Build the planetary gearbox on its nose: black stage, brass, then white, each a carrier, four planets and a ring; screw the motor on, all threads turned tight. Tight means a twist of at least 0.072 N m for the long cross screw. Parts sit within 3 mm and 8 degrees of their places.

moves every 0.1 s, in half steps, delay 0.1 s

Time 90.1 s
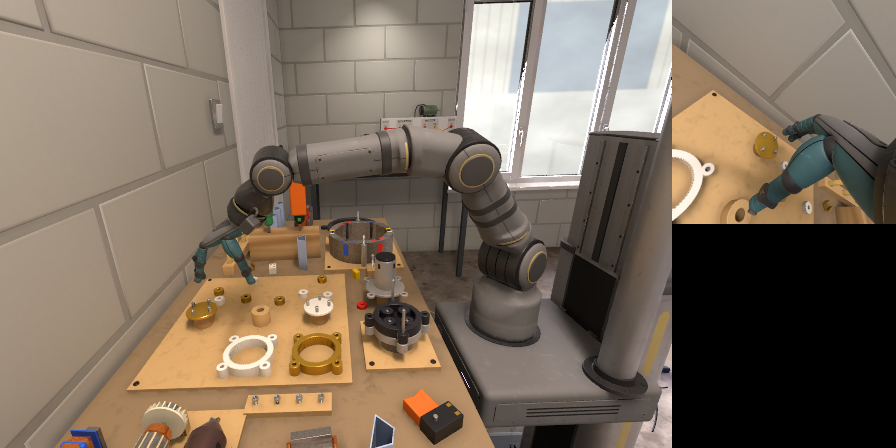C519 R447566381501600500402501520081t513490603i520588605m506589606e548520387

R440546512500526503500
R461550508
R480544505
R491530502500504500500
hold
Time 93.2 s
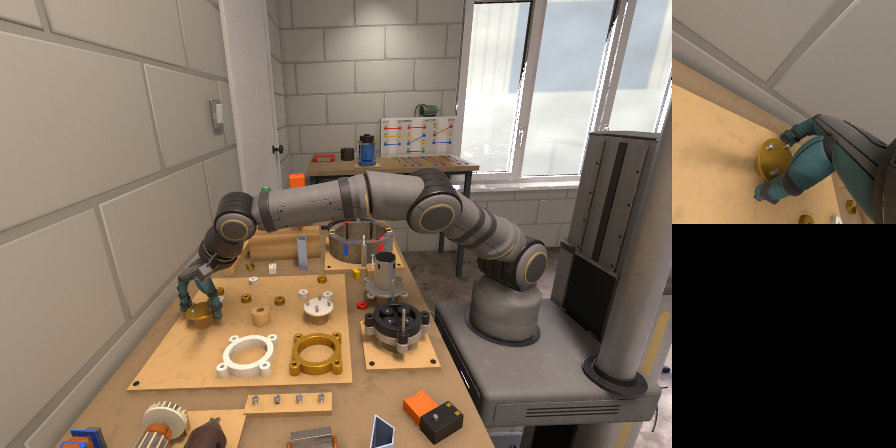C519 R433583384500600500409500540064t513501605i519579607m505577606e536534384

Rt500504500i500508498m500495500
Rt500504500m500495500
Rt500504500m500499500
Rt500501500i500502500m500499500
Rt500506500i500497501m500496500
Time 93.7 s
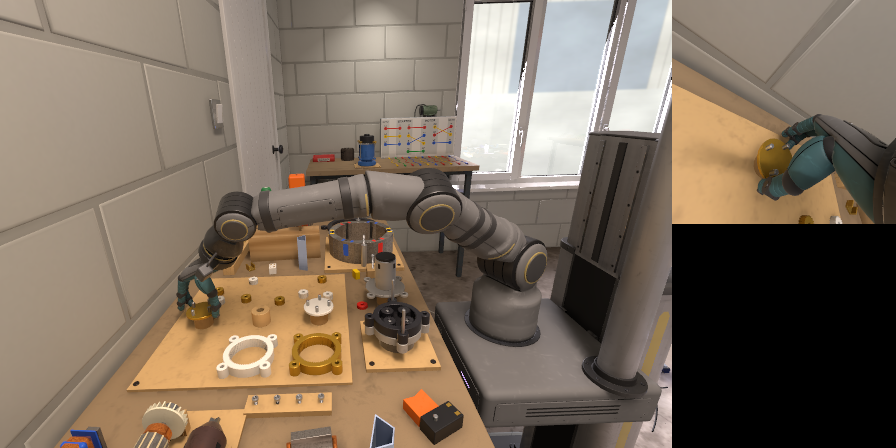C519 R433583384500600500409500540060t513506605i520586605m505571605e536534384

Rt500511500i500494502m500493499
Rt501513499i500494502m500493499
R500482503t500513499i500495501m500492499
R501464501500498500500
R513446499499492501500i500499500m500490498
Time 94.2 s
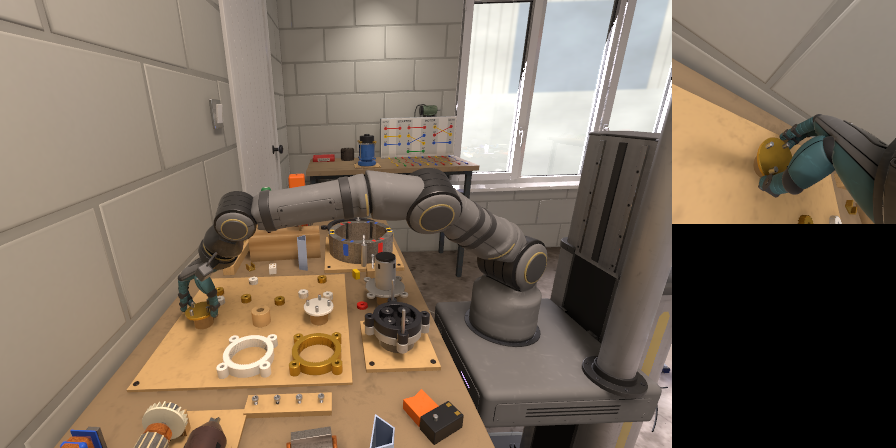C519 R433582384501600500409500540053t513510605i520578607m505572606e536534384

R527440497500486500500m500489498
R550448492500478500500i500502499
R570462487500470500500
R594474484500462500500
R614480479500456500500
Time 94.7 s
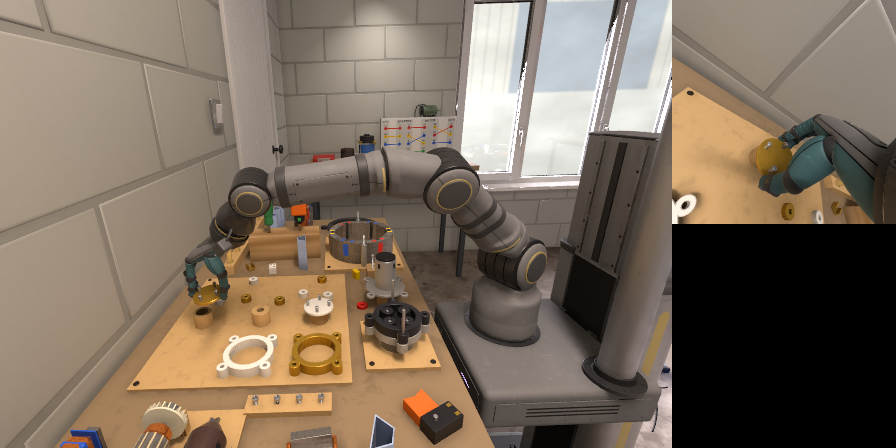C519 R439574383500600500405500531051t513510605i519575608m505572606e542526385

R627482478500452500500
R634482477499448499500
R634482477499448499500
R635482476500448497500
R635482476500448497500
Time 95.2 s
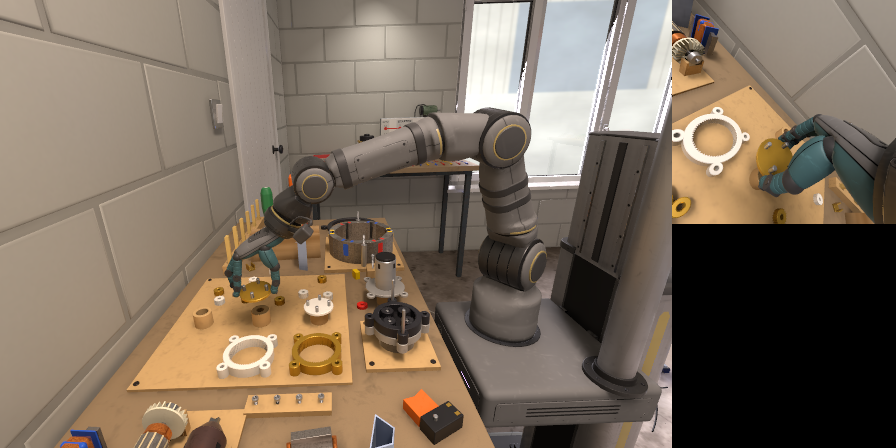C519 R464570378499600500400499497051t513510605i519575608m505572606e564510394

R635482476501448499500
R634482477500448497500
R634482477500448497500
R634482477500448497500
R633482475499448499500e587518585
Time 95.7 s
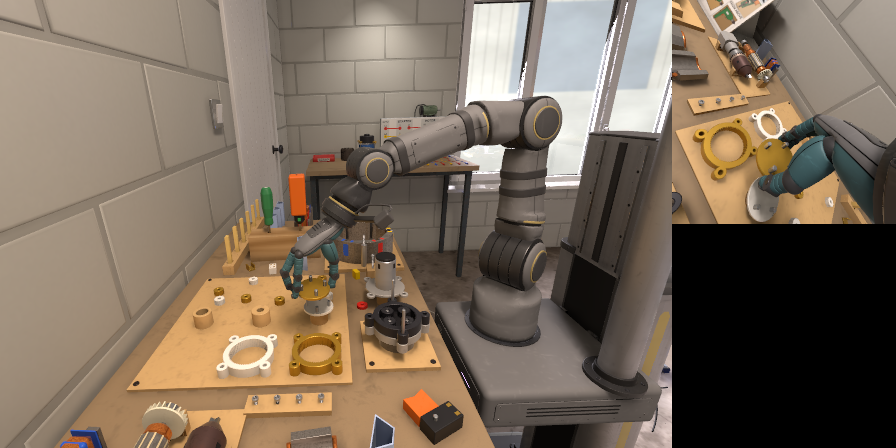C519 R487567374500600500406500467051t513510605i519575608m505572606e585506409

R627482478499450499500
R618484481499452499500
R604488483500458497500
R587494485500464497500
R568510489500472497500
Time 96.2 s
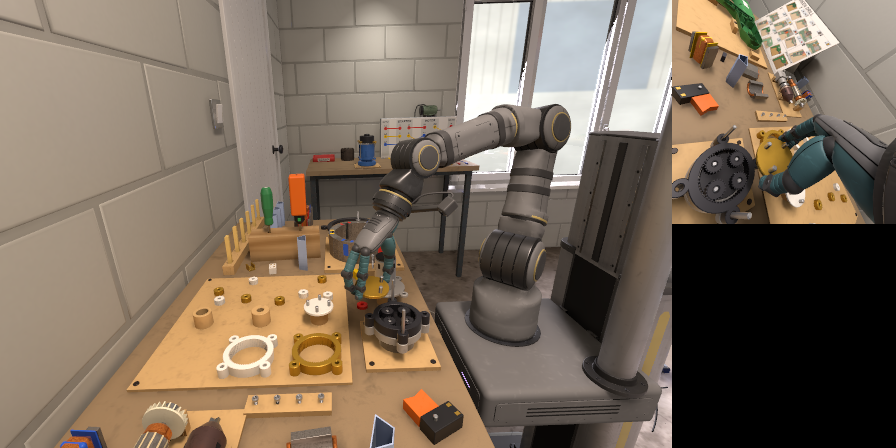C519 R513564369499600500423499436051t513510605i519575608m505572606e600510424

R550526492500480497500
R531536496
R516538496500494500500t498511499
R506528500500496500500
hold
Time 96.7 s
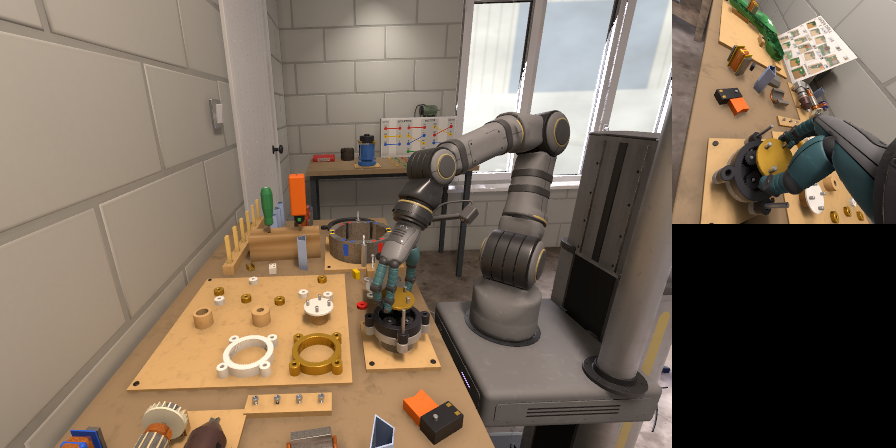C519 R522569368500600500430500428051t513510605i519575608m505572606e604513430

R499506501
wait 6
R497500500
hold
hold
hold
R498502504492500494500
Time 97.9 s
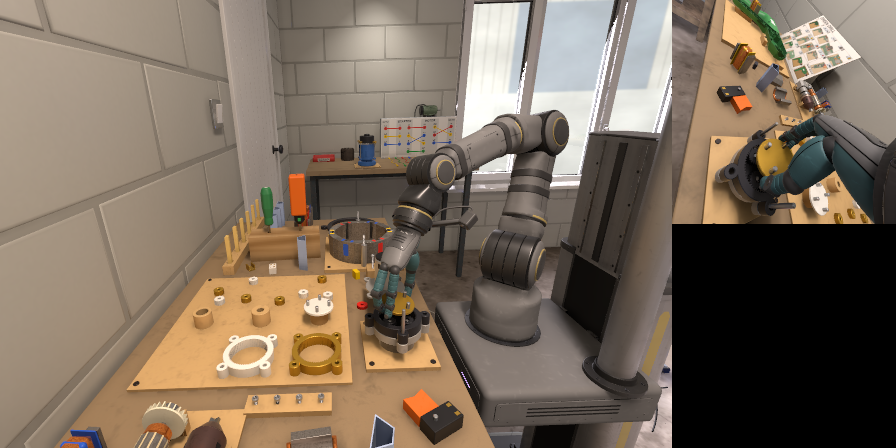C519 R522571368500600500431500428051t512510605i519575608m505572606e603513430

R498506507483498488500t501511499
R498510510479498486500
R497512508479498486500
R497512506
R497514503
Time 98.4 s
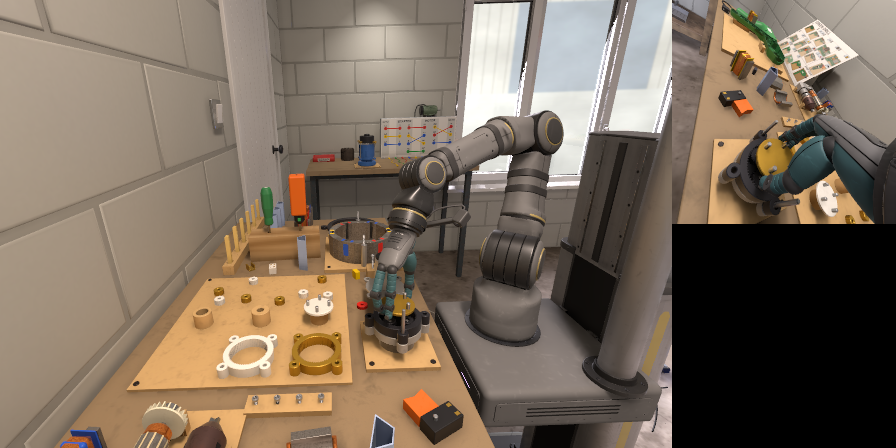C519 R522572368505600493432498427051t513510605i519576608m505572606e602514432

R499514501
R499514501
R499510501
hold
hold
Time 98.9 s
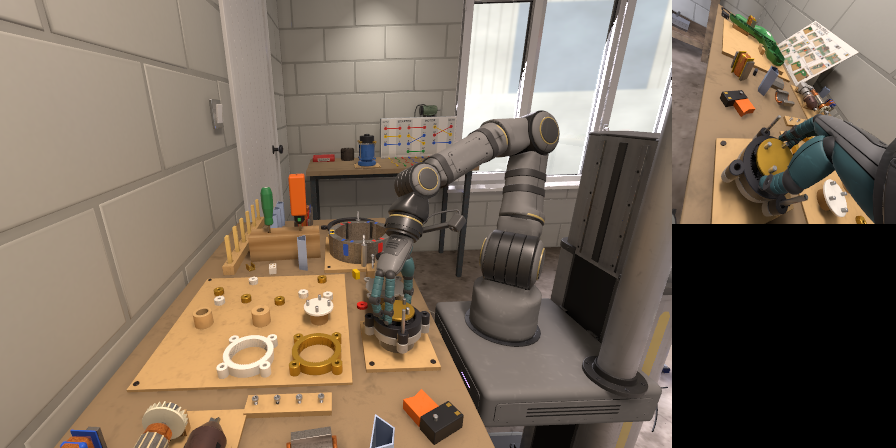C519 R522574369508599488432497427052t513510605i519576608m505572606e600514433

R500500500
hold
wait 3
Rt499505500i500501500m500494499
Rt500499500i500501500m500499500
Rm500501500
